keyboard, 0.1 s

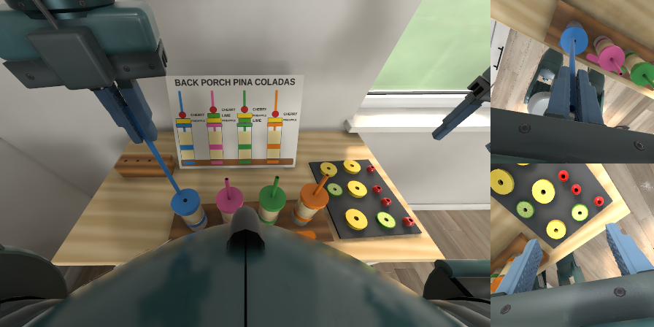R 413 202 230, 0 100 -1, 90 0 -43, 72. L -136 139 173, -1 100 0, 97 1 26, 7. Base. Head 0 50. Camera 472, 0 77 64, 100 0 0

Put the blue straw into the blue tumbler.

L> d1 f1 x7
